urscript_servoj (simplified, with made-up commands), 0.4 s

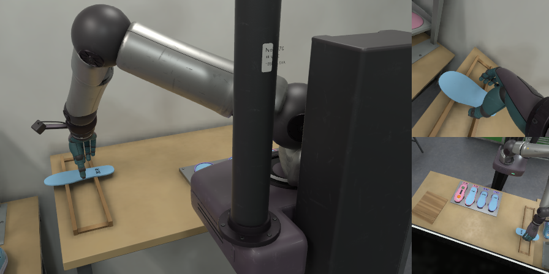R joints -65 67 -43 81 38 17 19, 588 348 44, 0 -1 -100, 100 2 0, 77, tips 15 1 125, 21 93 125, 4 93 125, -13 94 122, -27 92 108. Torso joints 750. Base. Camera -456 381 555, 85 -34 -40, -38 -93 -1
servoj([-1.1380, 1.1687, -0.7544, 1.4087, 0.6546, 0.2929, 0.3298])
rq_move(49)
set_thumb([0.015, 0.001, 0.125])
set_index([0.021, 0.093, 0.125])
set_middle([0.004, 0.093, 0.125])
set_ring([-0.013, 0.094, 0.122])
set_little([-0.027, 0.092, 0.108])
set_torso([0.750])
set_base([0.000, 0.000, 0.0000])

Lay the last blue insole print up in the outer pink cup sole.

servoj([-1.1326, 1.1803, -0.7448, 1.4068, 0.6593, 0.2783, 0.3312])
set_index([0.021, 0.092, 0.125])
set_ring([-0.013, 0.093, 0.122])
set_little([-0.028, 0.095, 0.107])
